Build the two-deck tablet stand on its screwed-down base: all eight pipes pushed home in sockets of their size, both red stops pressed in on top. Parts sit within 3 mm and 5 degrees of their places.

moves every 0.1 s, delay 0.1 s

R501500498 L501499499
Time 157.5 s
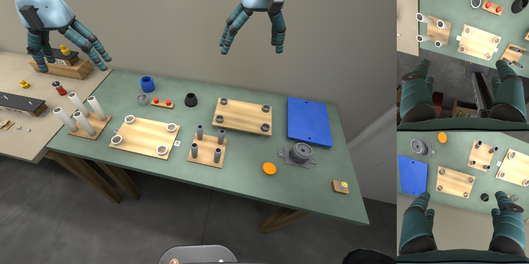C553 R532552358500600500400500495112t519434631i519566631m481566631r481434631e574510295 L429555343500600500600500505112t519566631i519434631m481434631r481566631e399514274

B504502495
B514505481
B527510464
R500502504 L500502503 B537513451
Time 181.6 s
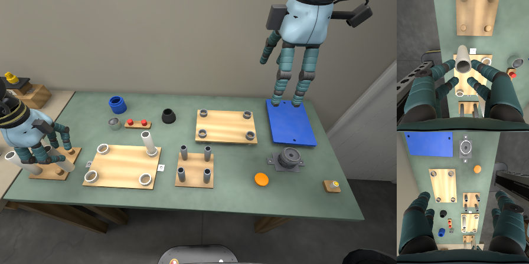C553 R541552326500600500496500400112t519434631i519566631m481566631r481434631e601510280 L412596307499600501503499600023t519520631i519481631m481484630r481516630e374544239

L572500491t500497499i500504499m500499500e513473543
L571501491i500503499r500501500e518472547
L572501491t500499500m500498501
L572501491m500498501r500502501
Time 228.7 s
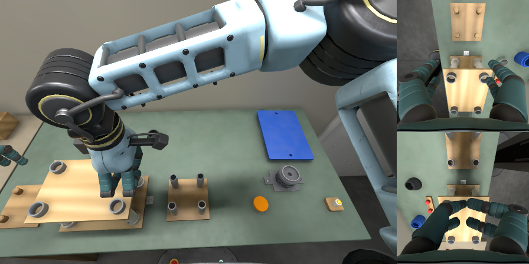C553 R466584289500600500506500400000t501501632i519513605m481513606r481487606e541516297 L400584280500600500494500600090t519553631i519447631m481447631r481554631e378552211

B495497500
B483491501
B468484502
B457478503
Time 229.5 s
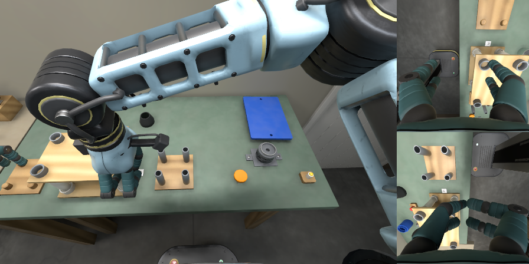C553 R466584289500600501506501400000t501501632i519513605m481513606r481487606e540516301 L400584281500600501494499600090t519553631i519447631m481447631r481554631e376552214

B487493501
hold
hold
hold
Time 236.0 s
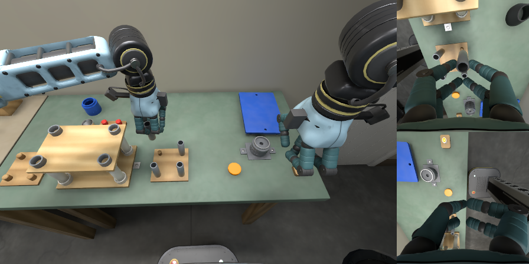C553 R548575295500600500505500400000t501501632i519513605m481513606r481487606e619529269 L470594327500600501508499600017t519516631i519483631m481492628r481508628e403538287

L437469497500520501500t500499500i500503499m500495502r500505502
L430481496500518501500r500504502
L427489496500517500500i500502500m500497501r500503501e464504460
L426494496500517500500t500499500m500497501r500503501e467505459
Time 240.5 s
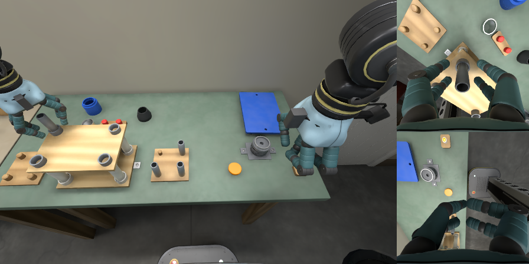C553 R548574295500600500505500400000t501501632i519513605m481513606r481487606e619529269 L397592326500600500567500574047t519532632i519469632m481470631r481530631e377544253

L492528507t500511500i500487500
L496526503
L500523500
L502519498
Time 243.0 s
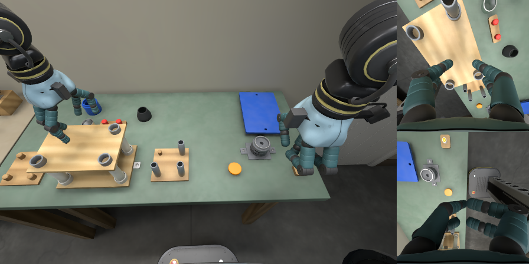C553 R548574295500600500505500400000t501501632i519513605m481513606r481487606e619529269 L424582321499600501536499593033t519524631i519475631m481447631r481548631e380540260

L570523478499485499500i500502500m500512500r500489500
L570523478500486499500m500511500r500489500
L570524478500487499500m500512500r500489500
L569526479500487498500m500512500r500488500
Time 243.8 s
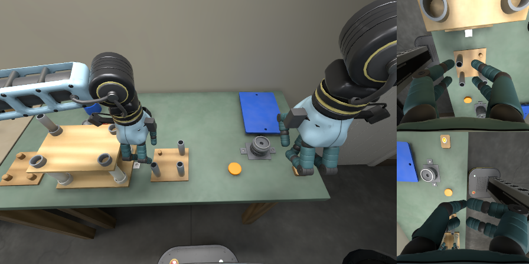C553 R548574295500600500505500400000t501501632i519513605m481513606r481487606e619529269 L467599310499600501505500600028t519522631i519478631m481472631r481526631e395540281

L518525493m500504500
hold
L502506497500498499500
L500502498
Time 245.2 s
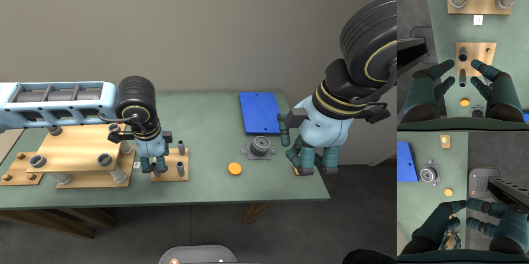C553 R548574295500600500505500400000t501501632i519513605m481513606r481487606e619529269 L473607308500600500495500600028t519522631i519478631m481477631r481523631e400544286

L498529500
L499530500
L499523498
hold
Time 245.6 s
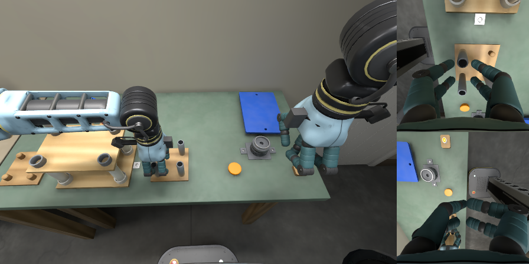C553 R548574295500600500505500400000t501501632i519513605m481513606r481487606e619529269 L473614308500600500495500600028t519522631i519478631m481477631r481523631e400547286

hold
Lt500495500i500505500m500506500r500494500
hold
hold
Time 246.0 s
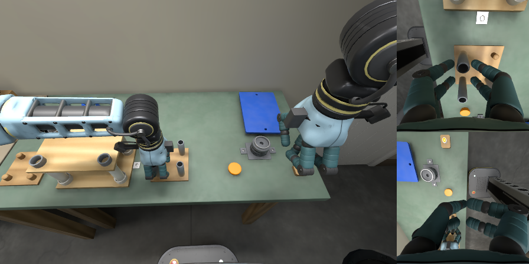C553 R548574295500600500505500400000t501501632i519513605m481513606r481487606e619529269 L473617308500600500495500600028t519522631i519478631m481477631r481523631e401549286

Lt500497499i500504499m500505498r500495498
L499498500t500499500i500502500m500501500r500499500
L499488499
L499475499500499500500
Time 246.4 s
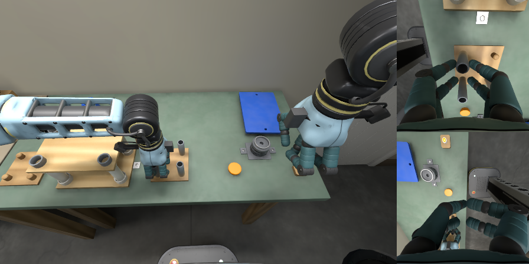C553 R548574295500600500505500400000t501501632i519513605m481513606r481487606e619529269 L473618308500600500495500600019t519517631i519482631m481484631r481516631e401549286

L500457499500496500500i500502500
L499443499500492500500
L494434499500488500500e494469493
L487432499499484500500i500502500
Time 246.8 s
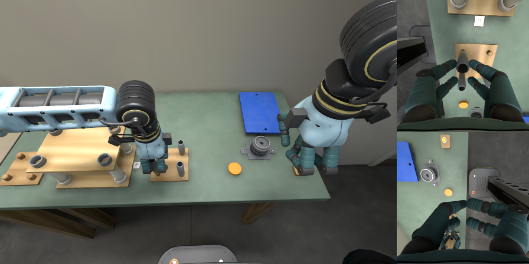C553 R548574295500600500505500400000t501501632i519513605m481513606r481487606e619529269 L473607308500600500492500600019t519518632i519482631m481483631r481517631e400544286

L474436498499481500500t500498499
L461443498499480500500
L447456497500480500500i500503499
L437469497500481500500
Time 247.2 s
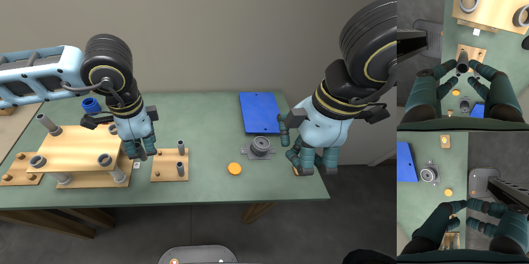C553 R548574295500600500505500400000t501501632i519513605m481513606r481487606e619529269 L466587308500600500474500597019t519517631i519482632m481483631r481517631e395536280

L430481497499482500500
L427489497499483501500
L426494497499483501500
L426496496500484501500
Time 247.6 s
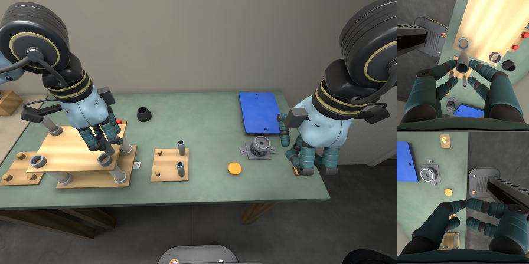C553 R548574295500600500505500400000t501501632i519513605m481513606r481487606e619529269 L450580307501600500458500591019t519517631i519482631m481483631r481517631e383537265

L426496496500485501500
L426497496500486501500
L426499496499486501500
L429501497499486501500
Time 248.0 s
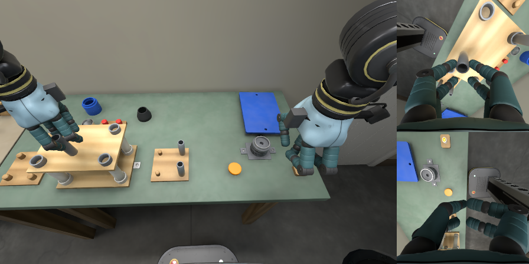C553 R548574295500600500505500400000t501501632i519513605m481513606r481487606e619529269 L424578306501600500442500581019t519517631i519483631m481483631r481517631e376541249

L439506497500485501500i500503499
L453509497500485502500
L470509497500488502500t500498500i500504498
hold
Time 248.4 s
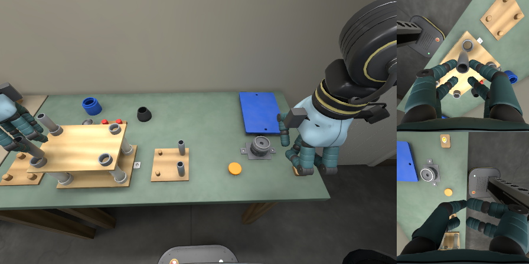C553 R548574295500600500505500400000t501501632i519513605m481513606r481487606e619529269 L405579305501600500430501571019t519517631i519483631m481483631r481517631e374544238

hold
hold
Lt500497499
Li500503499
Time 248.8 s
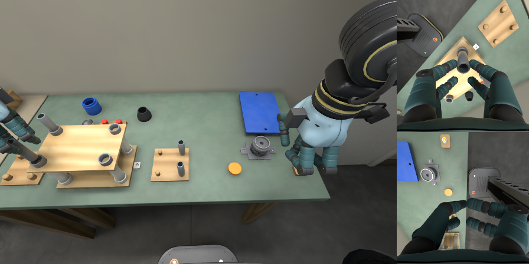C553 R548574295500600500505500400000t501501632i519513605m481513606r481487606e619529269 L401581305500600500426500567018t519518632i519483631m481483631r481517631e374545236

hold
hold
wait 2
L502499500t500497499
Li500503500
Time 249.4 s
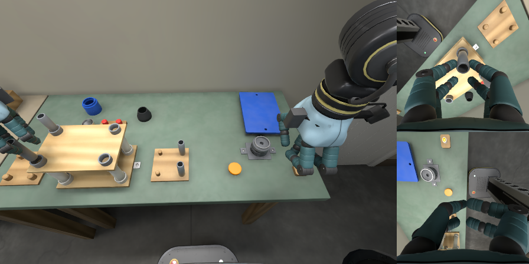C553 R548574295500600500505500400000t501501632i519513605m481513606r481487606e619529269 L401581305500600500426500567018t519517631i519483631m481483631r481517631e374545236

hold
hold
Li500504499
hold
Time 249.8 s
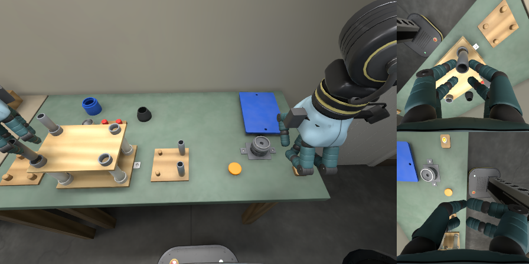C553 R548574295500600500505500400000t501501632i519513605m481513606r481487606e619529269 L401581305500600500426500567018t519517631i519482631m481483631r481517631e374544236

hold
L501502498t500498499
L502504497i500505499
L502507497
L501509497
L500511498
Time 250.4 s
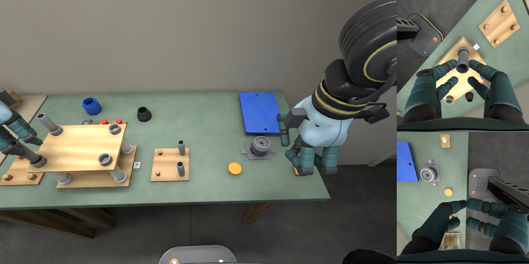C553 R548574295500600500505500400000t501501632i519513605m481513606r481487606e619529269 L402582305500600500425500567018t519517631i519483632m481483631r481517631e374545236

L500512499
L500510499i500504498
L500508500
L500505499
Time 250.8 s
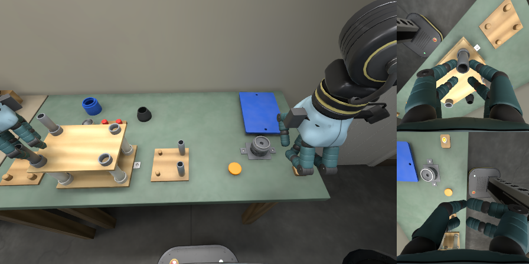C553 R548574295500600500505500400000t501501632i519513605m481513606r481487606e619529269 L401586305500600500426500567018t519517631i519483631m481483631r481517631e374545235

L500503499t500504500i500498499m500494500r500506500
L500503499t500518500i500484499m500482500r500518500
L500505498t500534499i500468499m500471500r500529500
L496510494t500534499i500465499m500469499r500531499
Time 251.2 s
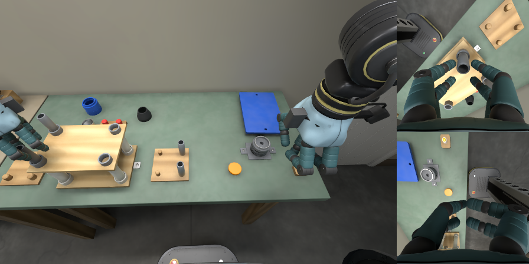C553 R548574295500600500505500400000t501501632i519513605m481513606r481487606e619529269 L401587305500600500426500567034t519527631i519476631m481474632r481526632e374545235

L492515490t500521499i500475500m500477499r500522499
L488519485t500507500i500488500
L486521483
L487524484m500498500
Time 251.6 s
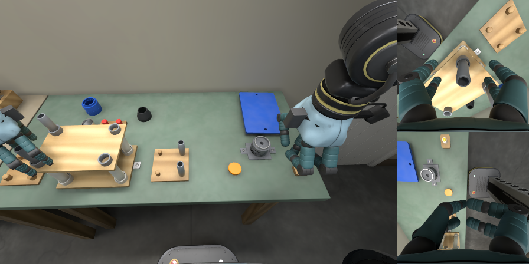C553 R548574295500600500505500400000t501501632i519513605m481513606r481487606e619529269 L399592302500600500426500567090t519553631i519447631m481448631r481551631e374546231

Re500499500 L489527486e501507482
L493528491
L497526495
L500522498
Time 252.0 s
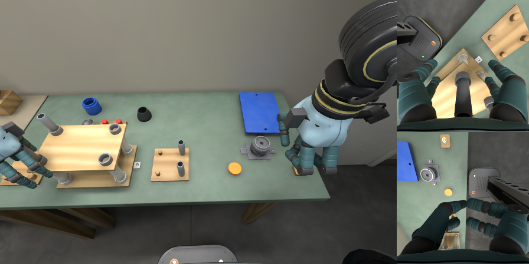C553 R548574295500600500505500400000t501501632i519513605m481513606r481487606e619529269 L395600298500600500426500567090t519553631i519447631m481447631r481552631e374548225

L501518500
L502515501
L503514501
L502514500
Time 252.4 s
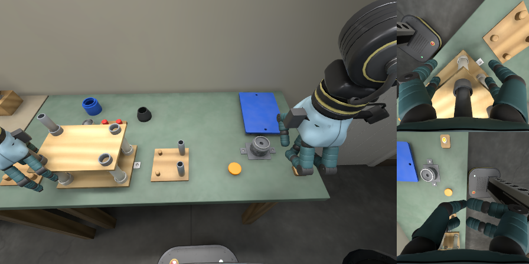C553 R548574295500600500505500400000t501501632i519513605m481513606r481487606e619529270 L395605299500600501426500567090t519553631i519447631m481447631r481552631e374548225

hold
L499512501
R498500502500500500500
hold
hold
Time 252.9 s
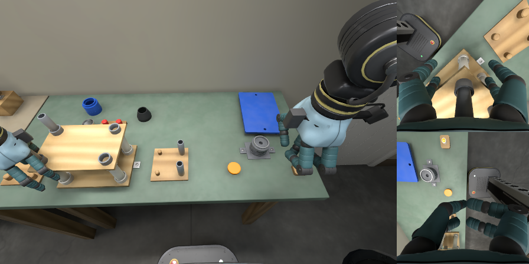C553 R548575296500600500505500400000t501501632i519513605m481513606r481487606e618529270 L395605300501600502425499567090t519553631i519447631m481447631r481552631e374548226

L499500500
L499486500t500494500i500507500m500506500r500494500
L500465501t500488500i500513500m500512500r500488500
L503444501t500488500m500512500r500488500
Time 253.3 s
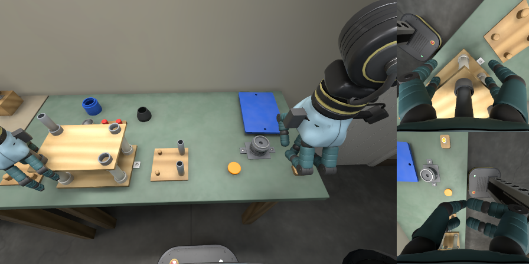C553 R548575296500600500505500400000t501501632i519513605m481513606r481487606e619529270 L396604299501600501425500567088t519552631i519448631m481447631r481552631e374548226

L512431502t500488500i500512500m500499500r500501500
L523431504t500488500i500512500r500504500
L539446510t500488500i500512500m500494500
L553465516t500488500i500512500
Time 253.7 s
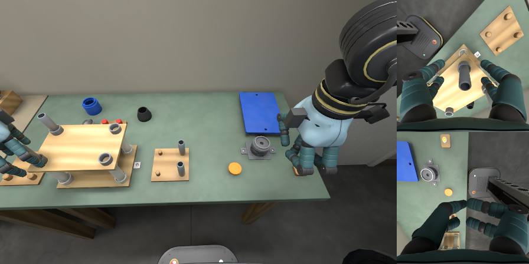C553 R548574295500600500505500400000t501501632i519513605m481513606r481487606e619529269 L398587300500600501425500567059t519537631i519462631m481453631r481546631e374547229

L564486520t500490500i500512500
L569502521t500498499i500504499m500508500r500492500
L572513521t500496500i500504500m500504500r500495500e514489557
L572518521t500498500i500503500m500512500r500488500e519488558
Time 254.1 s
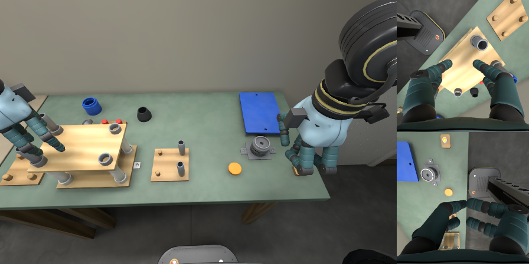C553 R548574295500600500505500400000t501501632i519513605m481513606r481487606e619529269 L415579306499600500425499567034t519525631i519475631m481451631r481548631e375543244

L572520521m500511500r500488500
L571521521m500511500r500488500
L572521521m500512500r500488500
L572521521m500512500r500488500
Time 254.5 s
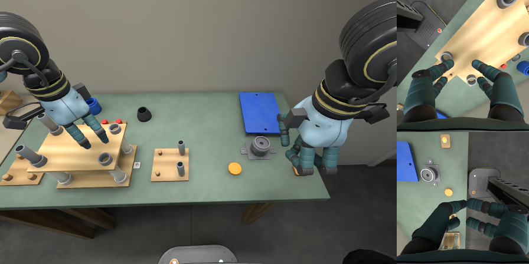C553 R548574295500600500505500400000t501501632i519513605m481513606r481487606e619529269 L437585313499600499425500567030t519523631i519477631m481463631r481535631e381539262

L572521521m500512500r500495500
L572521521m500505500r500495500e550501552
L572522521i500501500r500498500e553501547
L571523521t500495499i500507498m500505498r500492498
